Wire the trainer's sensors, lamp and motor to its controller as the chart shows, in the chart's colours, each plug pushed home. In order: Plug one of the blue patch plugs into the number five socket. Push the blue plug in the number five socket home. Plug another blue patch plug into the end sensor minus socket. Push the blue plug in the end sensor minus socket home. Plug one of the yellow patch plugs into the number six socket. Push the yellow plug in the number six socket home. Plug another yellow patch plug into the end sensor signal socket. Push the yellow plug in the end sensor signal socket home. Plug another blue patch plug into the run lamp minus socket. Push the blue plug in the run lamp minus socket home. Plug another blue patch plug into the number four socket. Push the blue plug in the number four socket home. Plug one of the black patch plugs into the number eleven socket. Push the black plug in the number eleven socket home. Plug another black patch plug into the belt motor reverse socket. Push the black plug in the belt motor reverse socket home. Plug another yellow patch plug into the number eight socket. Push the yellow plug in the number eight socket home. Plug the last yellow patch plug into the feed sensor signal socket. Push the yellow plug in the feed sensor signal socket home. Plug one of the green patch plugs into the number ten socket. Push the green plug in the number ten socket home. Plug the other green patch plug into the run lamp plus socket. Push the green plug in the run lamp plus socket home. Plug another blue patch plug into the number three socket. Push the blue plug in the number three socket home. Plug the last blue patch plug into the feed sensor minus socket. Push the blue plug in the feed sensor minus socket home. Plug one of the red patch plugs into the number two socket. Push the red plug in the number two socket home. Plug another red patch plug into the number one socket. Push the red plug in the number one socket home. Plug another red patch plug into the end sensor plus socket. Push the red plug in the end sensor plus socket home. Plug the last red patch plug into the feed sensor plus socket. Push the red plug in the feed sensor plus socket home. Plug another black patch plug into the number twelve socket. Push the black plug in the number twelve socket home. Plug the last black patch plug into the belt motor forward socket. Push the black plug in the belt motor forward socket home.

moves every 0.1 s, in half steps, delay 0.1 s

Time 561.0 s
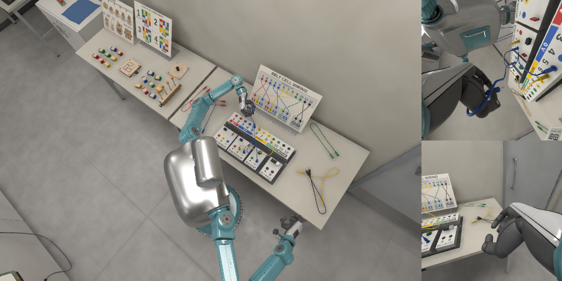C565 R558831286480571568596500529009t517530606i518564608m506544574e489785202 L527831438577548458547501588001t517465606i519443608m507455562e443830456

L502500500500500500500
hold
hold
hold
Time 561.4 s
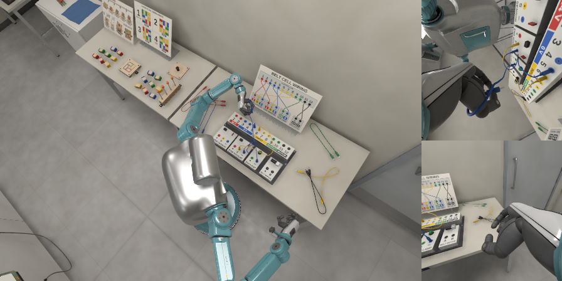C565 R556831287480570568596500528009t517530606i518564608m506544574e486785204 L526831439577548457548501588001t517465606i519443608m507455562e442830458

hold
hold
hold
hold
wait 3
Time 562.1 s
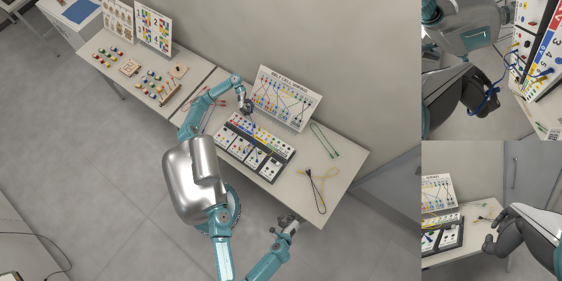C565 R556831287480570568596500528009t517530606i518564608m506544574e486785204 L525831439577548458548501588001t517465606i519443608m507455562e442830458

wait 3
L496518502500502498500
L492538503498504498500
L494560501498504498500
L498576500500502498500
